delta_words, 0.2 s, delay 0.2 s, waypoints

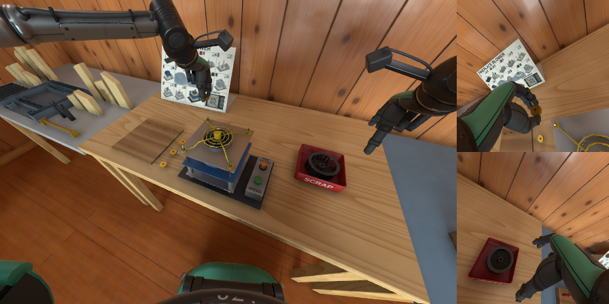R 348 253 272, 0 100 0, 63 0 78, 96, tips 15 -12 123, 23 106 124, 6 106 126, -10 40 66, -22 39 60. L -80 251 464, 0 100 1, -13 1 -99, 18, tips 15 -32 124, 24 -66 126, 6 -64 124, -10 -42 56, -22 -42 51. Base. Head 4 41. Camera 481, -1 75 66, 100 1 0

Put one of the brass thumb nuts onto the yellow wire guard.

R up 1t500500500i500500500m500501500r500500500l500500500 L right 69 near 42 ccw 43 tipright 1 close 15t501489497i499507498m500505498r500500500l501501501 B500500501
